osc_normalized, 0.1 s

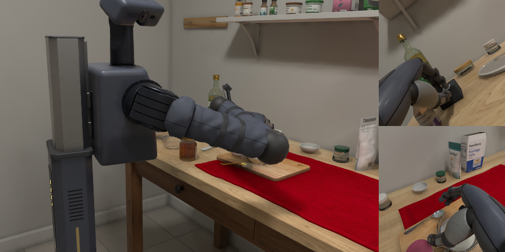R 570 35 892, 51 50 -70, 78 -60 14, 70, tips 15 4 124, 24 89 125, 6 90 125, -10 40 66, -21 39 60. L 524 464 804, 78 -5 -63, -63 4 -78, 3, tips 19 -38 124, 21 -57 125, 4 -56 125, -13 -110 121, -30 -107 101. Base. Camera -241 -1083 1230, 42 88 -23, 91 -43 2

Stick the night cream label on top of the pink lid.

[0.000, 0.000, 0.000, 0.000, 0.000, 0.000, -0.47, 0.000, 0.000, 0.000, 0.000, 0.000, 0.000, 0.000, 0.000, 0.000, 0.000, 0.000, 0.000, 0.000, 0.000, 0.000, 0.000, 0.000, 0.000, 0.000, 0.000, 0.000, 1.00, 0.000, -0.021, -0.006, 0.000, 0.007, 0.000, 0.000, 0.014, -0.002, 0.000, 0.000, 0.000, 0.000, 0.000, 0.000, 0.000, 0.000, 0.000]
